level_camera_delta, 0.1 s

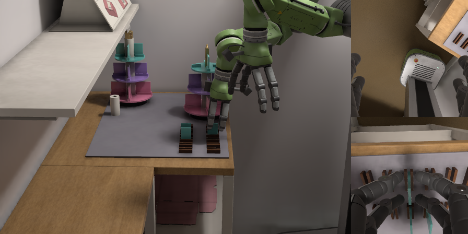R 118 670 1597, -14 99 0, -5 -1 -100, 15, tips 18 -16 146, 18 15 146, -18 15 147, -18 -16 146. L 191 489 1341, 0 100 0, -44 0 90, 126, tips 18 74 147, 18 -74 147, -18 -74 147, -18 74 147. Base. Camera 721, 0 37 93, 100 1 0

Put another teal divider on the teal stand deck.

R500500500500500500494t500504500i500496500m500495500r500505500 L500500500 B500500500
